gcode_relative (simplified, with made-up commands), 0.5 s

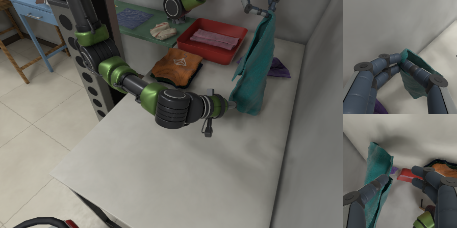R 545 -199 187, 3 77 -64, -95 -18 -26, 40, tips 0 -29 145, 12 28 146, -12 28 146. L 596 10 409, 78 -35 -51, -60 -66 -46, 0, tips 0 10 145, 12 -6 145, -12 -5 147. Base. Camera 604 -670 659, -28 59 -76, 90 43 0

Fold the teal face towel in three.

T1 G91 G1 X0.0 Y0.0 Z0.0 A0.0 B0.0 C0.0 S39.3
T2 G91 G1 X-7.0 Y-4.6 Z1.1 A-5.3 B13.9 C8.5 S0.0
